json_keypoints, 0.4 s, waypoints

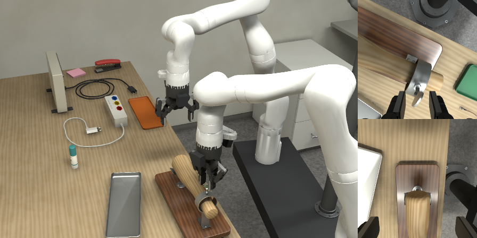R 466 -165 1072, 0 -1 -100, -98 -19 0, 85. L 416 85 1012, 0 0 -100, -57 82 0, 29. Camera 686 1100 1886, -15 -83 -53, -99 17 1
{"right": {"points": [465.9, -164.5, 1191.5, 517.4, -155.3, 1071.4, 413.9, -175.1, 1071.7]}, "left": {"points": [417.1, 84.6, 1131.7, 402.4, 104.8, 1011.7, 430.5, 64.6, 1011.6]}}

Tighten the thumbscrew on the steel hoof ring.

{"right": {"points": [465.9, -164.6, 1191.5, 517.5, -155.4, 1071.4, 413.9, -175.2, 1071.7]}, "left": {"points": [417.2, 84.8, 1131.4, 395.6, 96.5, 1011.5, 438.4, 72.6, 1011.4]}}
